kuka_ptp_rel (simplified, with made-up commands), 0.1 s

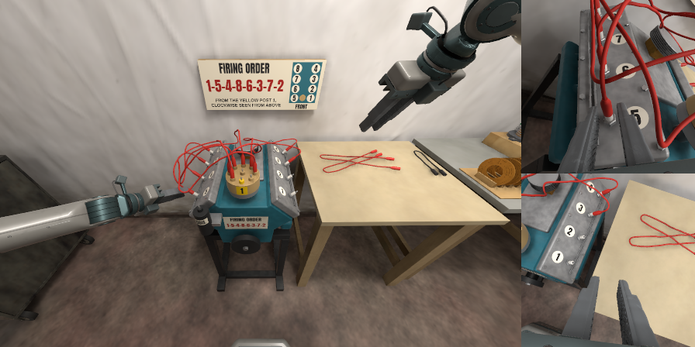R joints 135 57 -107 116 100 -79 46, 582 -293 367, 46 10 -88, 21 -98 0, 25. L joints 69 74 -94 118 24 -16 108, 638 314 51, 73 -47 -49, 1 -71 71, 25. Torso joints 659. Base. Head 0 40. Camera 140 0 574, 76 0 -65, 0 -100 0

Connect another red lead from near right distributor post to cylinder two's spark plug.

L: PTP_REL {A1 4.74, A2 2.67, A3 -2.61, A4 2.15, A5 7.30, A6 -0.39, A7 -6.13}
